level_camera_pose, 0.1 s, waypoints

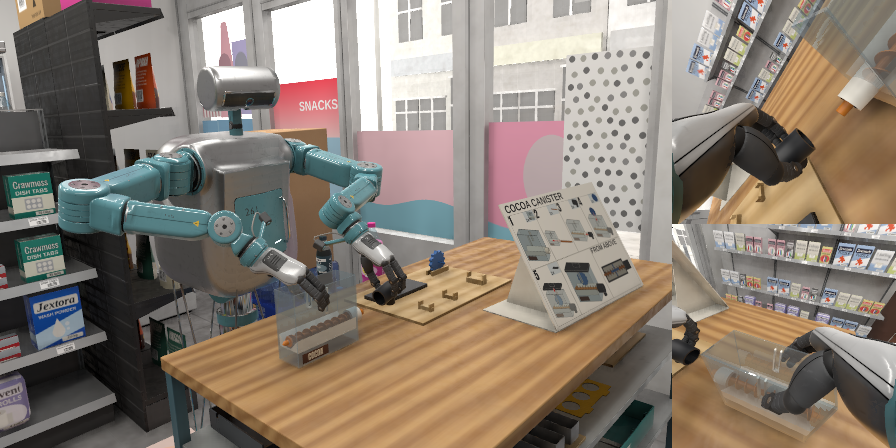R -71 373 1045, 40 83 39, 69 0 -72, 58, tips 15 11 124, 21 84 125, 4 84 125. L 99 419 1204, 25 96 10, -67 10 73, 34, tips 15 -23 124, 21 -71 125, 4 -71 125. Base. Camera 493, -1 21 98, 100 5 0
R482593511540583539569500428058t500500500i500500500m500500500 L525605551525596510433510573034t500500500i500500500m500500500 B500500500

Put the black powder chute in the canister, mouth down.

R482593511540583539569500428044t503533493i499479497m500487498 L518606544527596512433510573019t503470490i499519495m500511497 B500501500
